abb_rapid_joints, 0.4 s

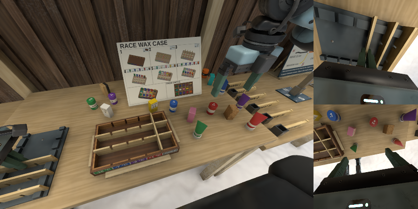R joints 150 65 -92 116 -69 105 -126, 420 -319 216, 0 0 -100, 0 -100 0, 110. L joints 135 71 -108 117 92 -84 135, 446 360 39, 0 0 -100, -100 0 0, 5. Torso joints 343. Base. Head -16 45. Camera 213 -22 426, 68 -19 -71, -27 -96 0
T_ROB_R: MoveAbsJ [149.7,64.8,-92.5,116.1,-68.6,105.1,-126.0], vmax, fine, tool0;
T_ROB_R: g_MoveTo 110.0;
T_ROB_L: MoveAbsJ [135.2,70.7,-107.6,116.7,92.3,-83.9,135.0], vmax, fine, tool0;
T_ROB_L: g_MoveTo 4.8;
Set_torso [343.3];
Set_base [0.0,0.0,0.0];
Set_head [-15.5,44.9];

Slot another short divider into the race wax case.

T_ROB_R: MoveAbsJ [149.7,64.8,-92.5,116.1,-68.6,105.1,-126.1], vmax, fine, tool0;
T_ROB_L: MoveAbsJ [136.5,70.5,-106.2,116.7,93.9,-86.1,134.8], vmax, fine, tool0;
T_ROB_L: g_MoveTo 0.0;
Set_base [0.1,0.0,0.0];
